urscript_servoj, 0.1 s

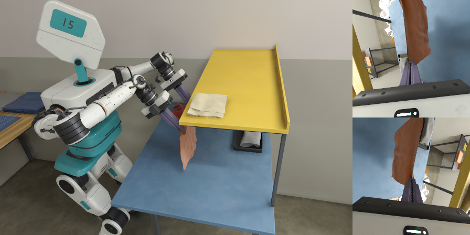R joints 112 25 -91 106 77 -79 -14, 533 -21 257, 58 15 -80, 80 9 60, 2. L joints 96 50 -70 121 72 -95 -18, 510 191 256, 60 -2 -80, -80 -9 -60, 2. Torso joints 289. Base. Camera 887 -815 841, -36 77 -52, 92 37 -9
servoj([1.9531, 0.4331, -1.5814, 1.8486, 1.3422, -1.3743, -0.2385]) # right
rq_move(250) # right
servoj([1.6782, 0.8651, -1.2299, 2.1138, 1.2481, -1.6543, -0.3096]) # left
rq_move(250) # left
set_torso([0.289])
set_base([0.000, 0.000, 0.0000])

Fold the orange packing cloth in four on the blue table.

servoj([1.9287, 0.4411, -1.6173, 1.8941, 1.2271, -1.3383, -0.1841]) # right
rq_move(255) # right
servoj([1.6406, 0.8868, -1.2574, 2.1600, 1.1389, -1.6069, -0.2909]) # left
rq_move(255) # left
set_base([0.000, 0.000, -0.0003])
